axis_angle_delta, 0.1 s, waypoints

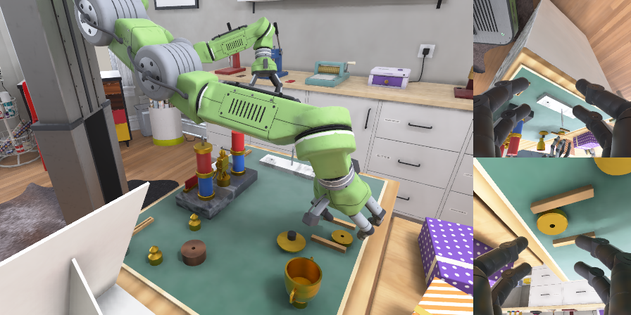R 621 -421 62, 42 32 -85, -62 79 0, 54, tips 18 -35 147, 18 35 147, -18 35 146, -18 -35 147. L 504 148 158, 3 -43 -90, 100 7 0, 54, tips 18 35 147, 18 -35 146, -18 -35 147, -18 34 147. Base. Camera 393 -868 424, 0 90 -45, 100 -1 -1

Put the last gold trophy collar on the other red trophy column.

right position: 0.0 -0.1 -0.1; gripper: 5.5; thumb: 0.0 -0.1 0.0; index: 0.0 0.0 0.0; middle: 0.0 0.0 0.0; ring: 0.0 0.0 0.0
left position: 0.0 0.0 0.0; gripper: 5.4; thumb: 0.0 0.0 0.0; index: 0.0 0.0 0.0; middle: 0.0 0.0 0.0; ring: 0.0 0.0 0.0
base: 0.0 0.0 0.0
